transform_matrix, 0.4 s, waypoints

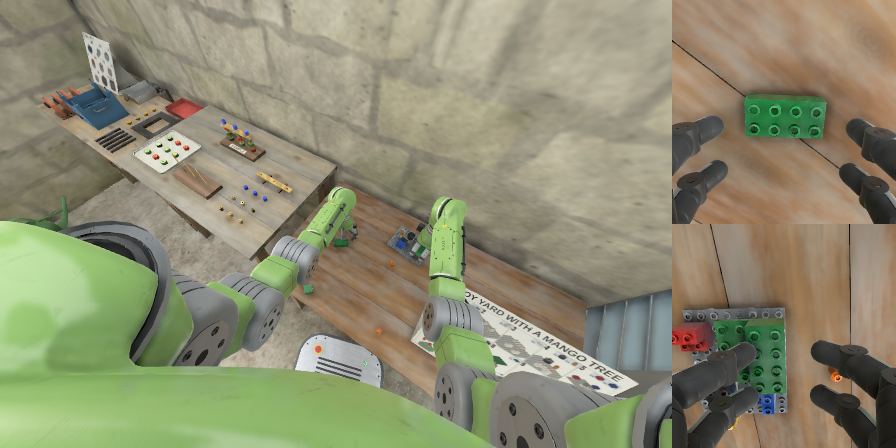R 544 -203 116, 0 0 -100, -91 42 0, 38, tips 18 -27 146, 18 27 146, -18 27 147, -18 -27 147. L 566 118 43, 0 0 -100, -33 95 0, 86, tips 19 51 147, 18 -51 147, -18 -50 147, -18 51 147. Base. Camera 101 17 897, 51 14 -85, 25 -97 0
right matrix: -0.423 -0.906 0.003 0.544 -0.906 0.423 0.001 -0.203 -0.002 -0.002 -1.000 0.116; gripper: 0.038; thumb: 0.018 -0.027 0.146; index: 0.018 0.027 0.146; middle: -0.018 0.027 0.147; ring: -0.018 -0.027 0.147
left matrix: -0.945 -0.326 -0.001 0.566 -0.326 0.945 0.000 0.118 0.001 0.000 -1.000 0.043; gripper: 0.086; thumb: 0.019 0.051 0.147; index: 0.018 -0.051 0.147; middle: -0.018 -0.050 0.147; ring: -0.018 0.051 0.147
base: 0.000 0.000 0.000

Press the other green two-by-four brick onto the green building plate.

right matrix: -0.422 -0.906 0.002 0.542 -0.906 0.422 0.001 -0.202 -0.002 -0.001 -1.000 0.102; middle: -0.018 0.028 0.147; ring: -0.018 -0.026 0.147
left matrix: -0.940 -0.340 0.002 0.566 -0.340 0.940 0.002 0.118 -0.003 0.001 -1.000 0.043; thumb: 0.019 0.052 0.147; middle: -0.018 -0.051 0.147
